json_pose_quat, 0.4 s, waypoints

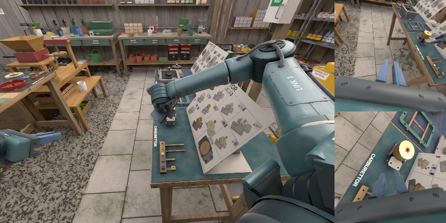R 528 -275 110, 40 -33 -85, 27 -85 46, 24. L 531 127 193, 58 -58 -57, -71 -71 0, 12. Base. Camera 105 -42 511, 69 -39 -61, -49 -87 0
{"right": {"position": [0.528, -0.275, 0.110], "rotation": [0.208, 0.946, 0.180, 0.172], "gripper": 0.024}, "left": {"position": [0.531, 0.127, 0.193], "rotation": [0.177, 0.819, -0.339, 0.427], "gripper": 0.012}, "base": [0.000, 0.000, 0.000]}

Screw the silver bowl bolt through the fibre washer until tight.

{"right": {"position": [0.486, -0.245, 0.095], "rotation": [0.161, 0.857, 0.485, 0.066]}, "left": {"position": [0.531, 0.127, 0.192]}}
